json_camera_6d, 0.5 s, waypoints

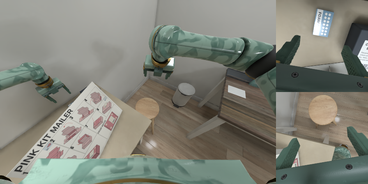R 91 -84 461, 6 28 96, 98 15 -11, 94. L -495 29 599, 0 60 80, 64 -62 46, 82. Base. Head 0 52. Camera 637, 0 -62 -79
{"right": {"position": [0.091, -0.084, 0.461], "rotation": [0.173, -0.948, 0.266, 0.983, 0.148, -0.110], "gripper": 0.094}, "left": {"position": [-0.495, 0.029, 0.599], "rotation": [-0.770, -0.510, 0.385, 0.639, -0.618, 0.459], "gripper": 0.082}, "base": [0.000, 0.000, 0.000], "head": [0.006, 0.903]}

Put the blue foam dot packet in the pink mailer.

{"right": {"position": [0.091, -0.084, 0.462], "rotation": [0.178, -0.948, 0.263, 0.982, 0.153, -0.114], "gripper": 0.094}, "left": {"position": [-0.516, 0.068, 0.654], "rotation": [-0.803, -0.465, 0.373, 0.596, -0.635, 0.491], "gripper": 0.082}, "base": [0.000, 0.000, -0.001], "head": [0.012, 0.903]}
